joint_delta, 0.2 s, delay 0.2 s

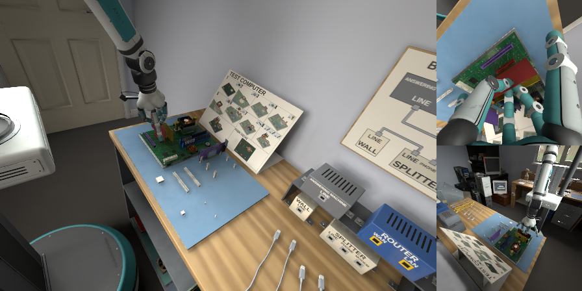R joints -13 21 128 -7 21 19, 506 89 102, 19 0 -98, 98 0 19, 0, tips 0 -5 144, 94 -30 143, 6 6 148, -6 7 147, -94 -31 144. Torso joints 672. Base. Camera 206 -556 581, 57 54 -62, 77 -62 17

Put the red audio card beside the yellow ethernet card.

R500505499501496501508t500517488i500500500m488485487r512485487l500500500 B500500500
